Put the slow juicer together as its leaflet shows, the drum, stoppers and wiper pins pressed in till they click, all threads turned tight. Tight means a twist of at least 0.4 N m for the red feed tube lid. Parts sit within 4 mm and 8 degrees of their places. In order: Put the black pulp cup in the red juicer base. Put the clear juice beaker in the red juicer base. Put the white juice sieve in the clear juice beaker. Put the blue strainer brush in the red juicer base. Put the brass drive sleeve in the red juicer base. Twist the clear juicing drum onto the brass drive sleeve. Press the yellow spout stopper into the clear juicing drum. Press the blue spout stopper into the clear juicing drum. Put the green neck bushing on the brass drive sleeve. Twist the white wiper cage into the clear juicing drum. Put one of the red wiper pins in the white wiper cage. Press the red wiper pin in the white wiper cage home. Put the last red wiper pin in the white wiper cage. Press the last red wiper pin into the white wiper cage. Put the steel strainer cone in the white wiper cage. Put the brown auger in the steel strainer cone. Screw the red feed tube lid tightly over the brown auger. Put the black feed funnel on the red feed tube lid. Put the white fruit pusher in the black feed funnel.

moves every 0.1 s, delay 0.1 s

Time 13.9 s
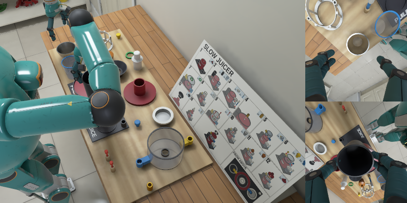C551 R445684432499600499400499505073t500452645i512542646m488542646e472637366 L393706524500600500470500405102t500560646i512441646m488441646e321637541

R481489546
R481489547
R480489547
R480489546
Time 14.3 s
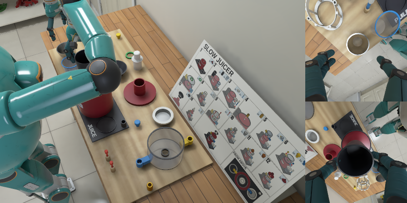C551 R435679455499600499400499505073t500452645i512542646m488542646e466633388 L393706524500600500470500405102t500560646i512441646m488441646e321637541

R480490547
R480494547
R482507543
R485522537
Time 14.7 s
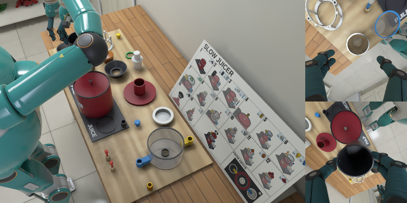C551 R427678475499600499400499505073t500452645i512542646m488542646e454631407 L393706524500600500470500405102t500560646i512441646m488441646e321637541

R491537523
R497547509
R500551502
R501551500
